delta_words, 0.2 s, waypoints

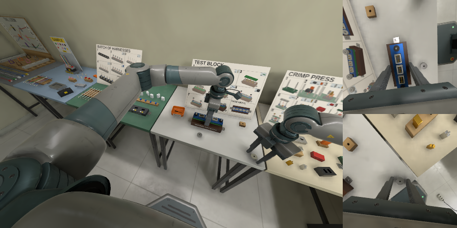R 385 520 224, 0 100 0, 34 0 -94, 45. L 206 489 425, 0 100 0, -36 0 -93, 63. Camera 1319, 0 73 69, 100 0 0

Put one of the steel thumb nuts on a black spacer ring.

R down 1 tipaway 0 close 33
